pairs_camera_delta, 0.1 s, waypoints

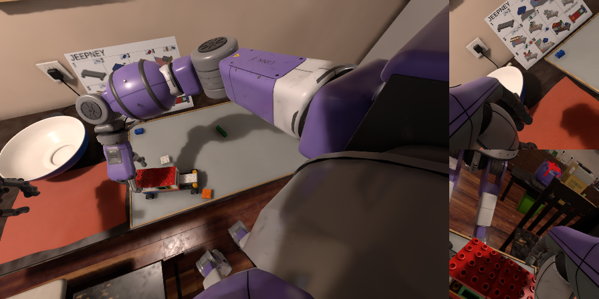R -261 85 474, 1 49 87, 11 87 -48, 44, tips 15 7 120, 15 87 121, 6 44 74, -10 40 66. L -521 136 392, 0 49 87, 19 86 -48, 24, tips 15 -27 124, 24 -67 126, 7 -66 125, -10 -40 66. Base. Head -41 61. Camera 585, 0 -48 -87

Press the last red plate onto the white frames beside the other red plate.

R: position x=+0 y=+2 z=+3 rotation rx=+0.0 ry=+0.0 rz=+0.0 grip=-17 thumb thumb_x=+1 thumb_y=+12 thumb_z=-14 index index_x=+1 index_y=-12 index_z=-14 middle middle_x=+0 middle_y=+0 middle_z=+0 ring ring_x=+0 ring_y=+1 ring_z=-2 | L: position x=+0 y=+0 z=+0 thumb thumb_x=+0 thumb_y=+0 thumb_z=+0 middle middle_x=+1 middle_y=-1 middle_z=+0 ring ring_x=+0 ring_y=+0 ring_z=+0 | base forward=+0 left=+0 turn_left=+0.0 | head pan=+0.2 tilt=-0.2
